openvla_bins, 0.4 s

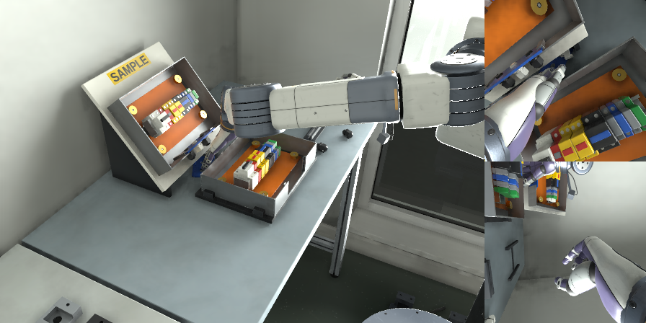R 272 -200 1379, -33 -21 92, -89 -25 -38, 17, tips 15 24 124, 15 69 126, 7 43 74, -10 41 66, -22 39 59. L -10 3 1342, 43 79 44, 80 -11 -59, 30, tips 56 -104 74, 27 -144 96, 5 -153 102, -18 -145 98, -40 -121 88. Base. Camera 837, 0 -81 -59

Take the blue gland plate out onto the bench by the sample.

128 128 128 128 128 128 44 128 128 128 128 128 128 128 128 128 128 128 128 128 128 128 123 133 122 128 131 128 79 128 128 128 128 128 128 128 128 128 128 128 128 128 128 128 128 128 128
